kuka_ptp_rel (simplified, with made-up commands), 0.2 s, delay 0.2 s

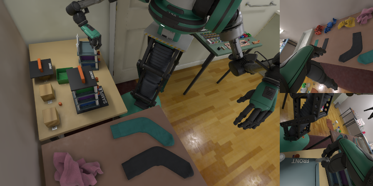R joints -35 49 30 113 96 -93 -103, 246 -363 996, 14 8 -99, -21 98 5, 7, tips 15 33 124, 24 55 125, 6 55 125, -10 43 56, -22 42 51. L joints -2 45 35 124 55 -97 3, 380 431 1176, 0 0 -100, -100 0 0, 96, tips 15 12 123, 21 -106 124, 4 -106 126, -13 -107 122, -28 -104 102. Torso joints 425. Base. Camera 836 139 1599, -58 -14 -80, -45 87 18

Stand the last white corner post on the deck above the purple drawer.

R: PTP_REL {A1 -0.01, A2 0.07, A3 0.40, A4 0.33, A5 0.23, A6 -0.28, A7 0.39}
R: GRIP(6.6)
R: SET_thumb({thumb_x -0.9, thumb_y -9.2, thumb_z 2.3})
R: SET_index({index_x 1.1, index_y 5.4, index_z 1.4})
R: SET_middle({middle_x 0.1, middle_y 4.3, middle_z 1.0})
